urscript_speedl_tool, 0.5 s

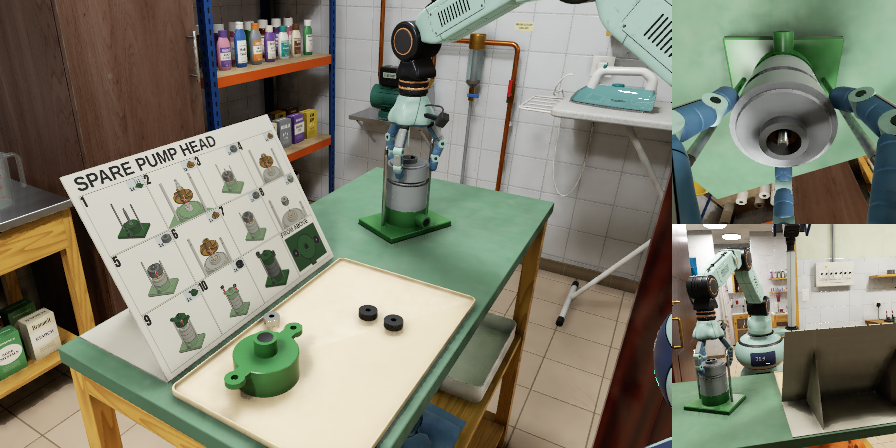R 157 356 1077, 0 100 0, -100 0 -5, 86, tips 0 -51 146, 43 25 147, -45 26 147. Base. Camera 1296, 0 42 91, 100 -1 0

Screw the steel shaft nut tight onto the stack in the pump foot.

speedl(in_tool([0.131, 0.096, -0.139, -0.25, -0.26, -0.10]), a=5)
rq_move(70)
set_thumb([0.000, -0.016, 0.000])
set_index([0.014, 0.010, 0.000])
set_middle([-0.013, 0.008, 0.001])
set_base([0.000, 0.000, 0.000])
